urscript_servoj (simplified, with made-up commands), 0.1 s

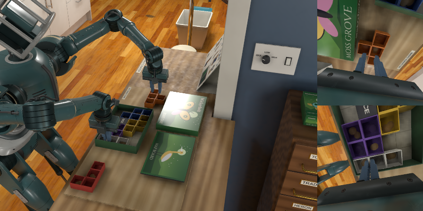R joints 117 23 -119 113 -71 58 -11, 382 -38 41, 0 14 -99, 100 1 0, 4. L joints 118 48 -123 94 -80 85 -49, 490 315 76, 0 19 -98, -100 -1 0, 24. Torso joints 347. Base. Camera 846 -1043 992, -20 79 -58, 97 25 1
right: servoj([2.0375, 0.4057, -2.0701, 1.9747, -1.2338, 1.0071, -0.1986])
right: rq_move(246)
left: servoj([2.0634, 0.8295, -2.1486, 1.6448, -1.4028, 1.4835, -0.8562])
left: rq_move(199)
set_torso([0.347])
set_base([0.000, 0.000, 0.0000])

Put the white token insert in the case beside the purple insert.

right: rq_move(223)
